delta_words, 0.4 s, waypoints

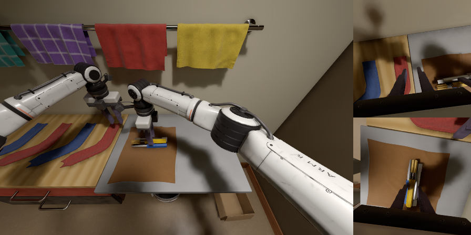R -120 450 349, 0 100 0, 0 0 100, 35. L -307 416 436, 0 99 10, 100 0 1, 35. Base. Head 0 42. Camera 1257, 0 67 74, 100 0 0

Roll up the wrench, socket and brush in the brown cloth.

R right 10 up 26 away 9 cw 4 tipleft 1 L right 10 down 5 away 3 B500500500
